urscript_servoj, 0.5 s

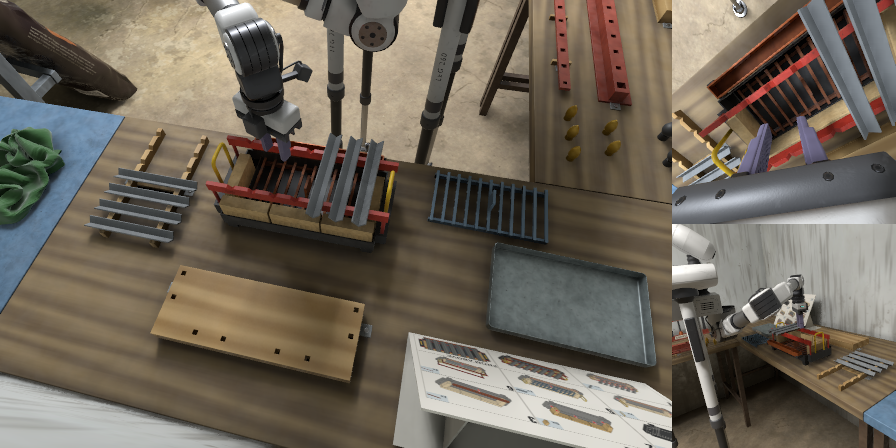R joints 73 110 -72 120 -64 95 -119, 620 -52 174, 1 0 -100, 18 98 0, 33. Torso joints 515. Base. Camera 1013 267 770, -42 -22 -88, -41 91 -3
servoj([1.2745, 1.9216, -1.2488, 2.0879, -1.1138, 1.6564, -2.0714])
rq_move(178)
set_torso([0.515])
set_base([0.000, 0.000, 0.0000])

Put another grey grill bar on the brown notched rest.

servoj([1.0960, 1.9197, -1.2484, 2.1990, -1.1042, 1.6109, -2.1486])
set_torso([0.514])
set_base([0.000, 0.000, 0.0001])
